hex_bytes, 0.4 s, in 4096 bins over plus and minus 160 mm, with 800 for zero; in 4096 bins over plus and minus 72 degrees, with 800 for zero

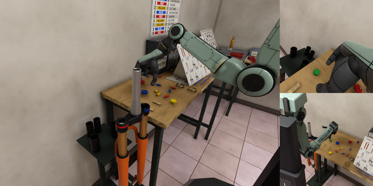R 35 302 678, -5 99 -14, -96 -1 29, 39, tips 19 18 149, 19 100 150, 8 52 90, -13 48 79. Base. Camera 622, 2 48 88, 100 -3 0

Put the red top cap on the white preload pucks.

3DB97586980561378FC04800816800801797801800800800800800800800800800
